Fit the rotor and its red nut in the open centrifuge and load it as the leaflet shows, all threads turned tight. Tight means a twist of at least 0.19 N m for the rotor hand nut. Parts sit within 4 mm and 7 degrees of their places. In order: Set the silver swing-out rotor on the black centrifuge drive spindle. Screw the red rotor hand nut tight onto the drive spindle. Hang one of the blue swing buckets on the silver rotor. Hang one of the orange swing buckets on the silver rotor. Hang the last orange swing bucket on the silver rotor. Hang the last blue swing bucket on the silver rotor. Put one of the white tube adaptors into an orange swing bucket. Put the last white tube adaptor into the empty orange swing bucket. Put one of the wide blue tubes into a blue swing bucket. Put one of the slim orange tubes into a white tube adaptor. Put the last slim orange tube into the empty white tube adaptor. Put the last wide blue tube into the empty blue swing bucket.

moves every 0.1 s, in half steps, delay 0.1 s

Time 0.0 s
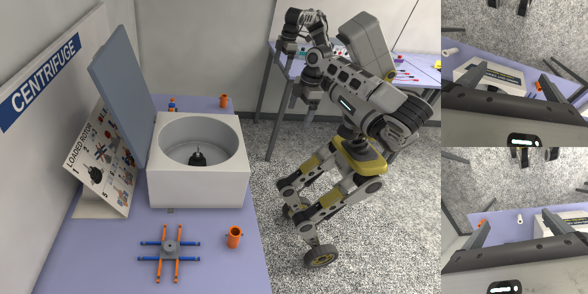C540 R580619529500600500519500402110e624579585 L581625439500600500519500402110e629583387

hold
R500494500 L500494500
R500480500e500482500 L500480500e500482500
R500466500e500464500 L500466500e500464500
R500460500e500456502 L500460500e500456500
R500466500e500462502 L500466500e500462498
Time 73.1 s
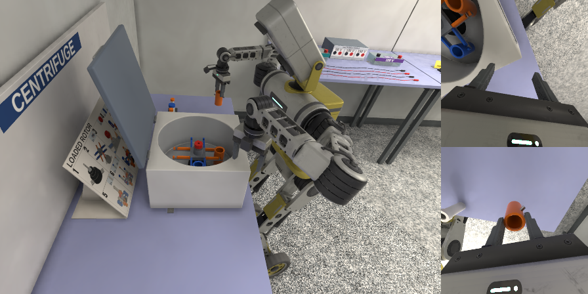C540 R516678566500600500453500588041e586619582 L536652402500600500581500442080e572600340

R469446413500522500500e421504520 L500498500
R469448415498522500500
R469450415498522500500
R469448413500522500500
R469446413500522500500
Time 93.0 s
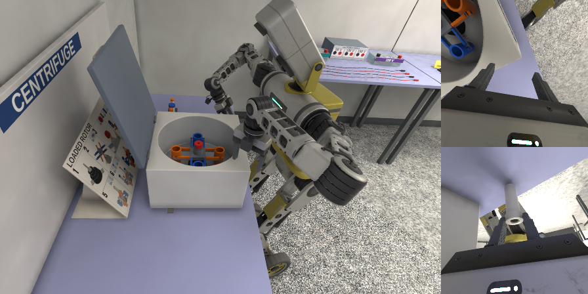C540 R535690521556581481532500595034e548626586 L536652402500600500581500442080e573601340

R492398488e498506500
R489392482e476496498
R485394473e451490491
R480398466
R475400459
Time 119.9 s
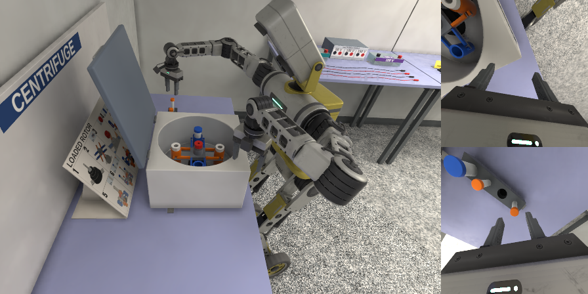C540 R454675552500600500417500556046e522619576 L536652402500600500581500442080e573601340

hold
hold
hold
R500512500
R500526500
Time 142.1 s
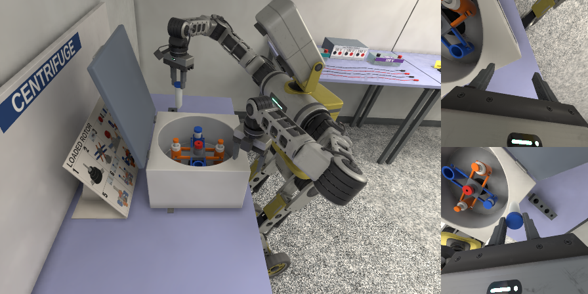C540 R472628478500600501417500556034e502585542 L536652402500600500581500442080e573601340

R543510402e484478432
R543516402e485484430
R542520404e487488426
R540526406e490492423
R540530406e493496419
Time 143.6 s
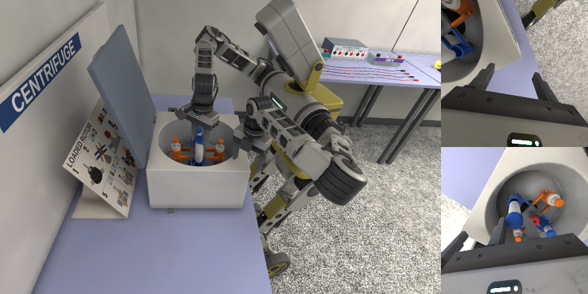C540 R496648423500600500417500556034e498585495 L536652402500600500581500442080e573601340

R500498500
hold
hold
R500498500
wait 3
R500510500
R500518500
R500524500
R500526500
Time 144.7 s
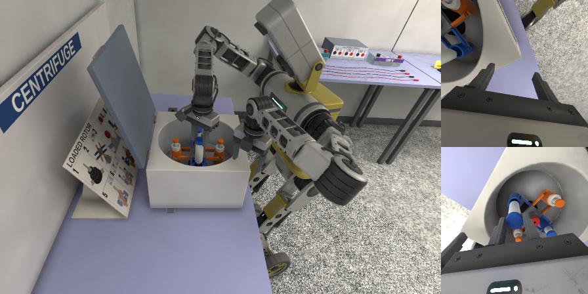C540 R496651423500600500417500556034e497586495 L536652402500600500581500442080e573601340

R500530500
R500534500
R500546500
R500554500
R500550500
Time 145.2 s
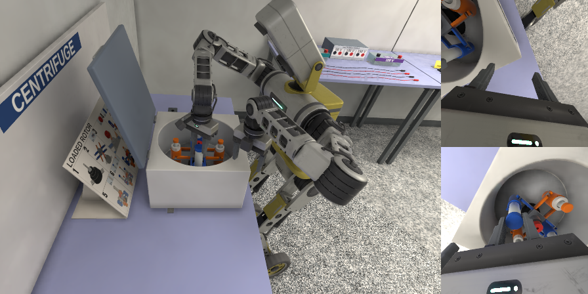C540 R496659423500600500417500556034e495589494 L536652402500600500581500442080e573601340

R500540500
R500530500
R500522500
hold
R500502500
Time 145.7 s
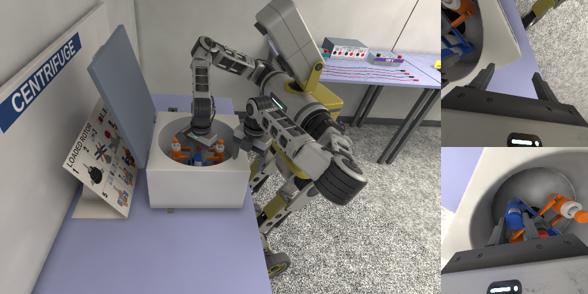C540 R496670423500600500417500556034e494594492 L536652402500600500581500442080e573601340

hold
hold
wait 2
R500502502
hold
hold
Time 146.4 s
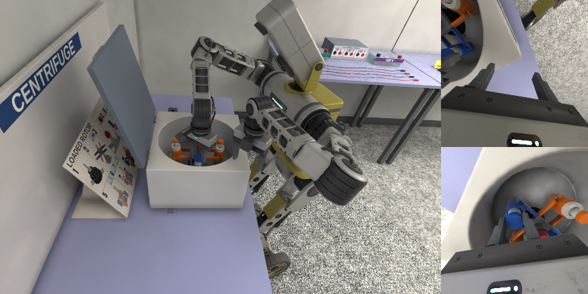C540 R496670423500600500417500556034e494594492 L536652402500600500581500442080e573601340

R500502500
hold
R500502500500500500515
hold
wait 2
R500498500
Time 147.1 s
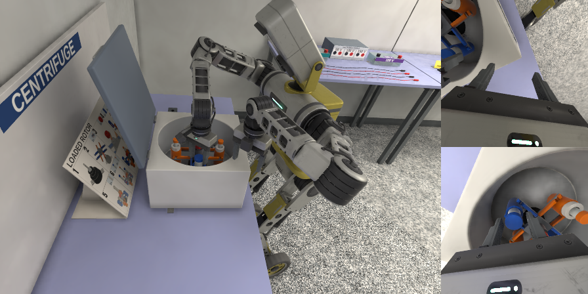C540 R496670423500600500417500556049e494594493 L536652402500600500581500442080e573601340

R500488500
R500476502
R493472515
R486476534500500500531
R475476558e497478558
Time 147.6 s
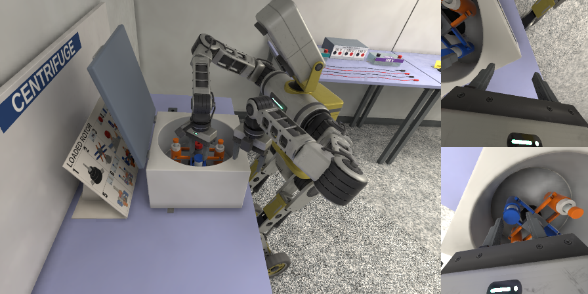C540 R495666426500600500417500556049e494593494 L536652402500600500581500442080e573601340

R467472579
R463472589
R462474593
R460476592
R460478592
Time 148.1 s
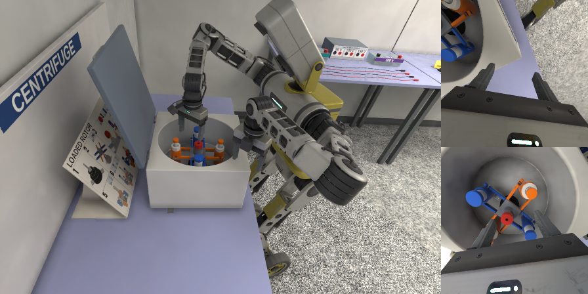C540 R486658448500600500417500556080e493589516 L536652402500600500581500442080e573601340

R460480592
R460484592
R460486594e524508578
R462488595e527510572
R462490593e528516568
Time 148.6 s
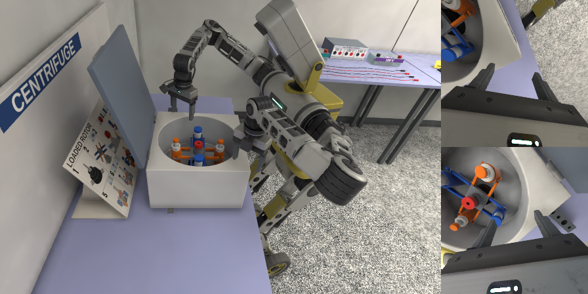C540 R475654473500600500417500556080e498591539 L536652402500600500581500442080e573601340

R460494592
R462494586
R468496575
R478498555
R486498534
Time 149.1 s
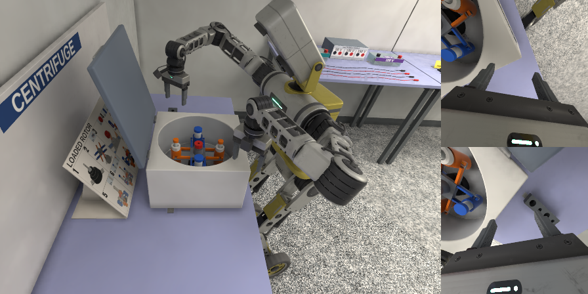C540 R465652497500600500417500556080e506597557 L536652402500600500581500442080e573601340

R493498515
hold
R500500500
hold
hold
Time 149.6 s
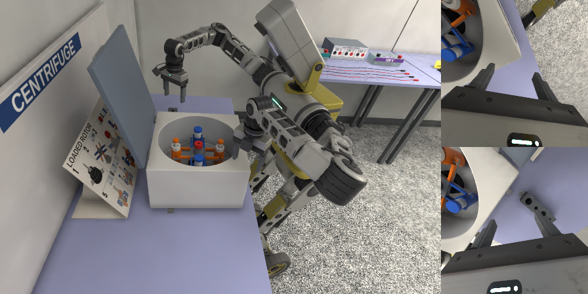C540 R464652499500600500417500556080e506598558 L536652402500600500581500442080e573601340

hold
hold
hold
hold
hold
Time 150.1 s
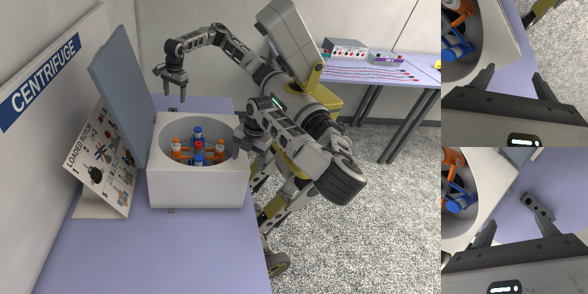C540 R464652499500600500417500556080e506598558 L536652402500600500581500442080e573601340

done
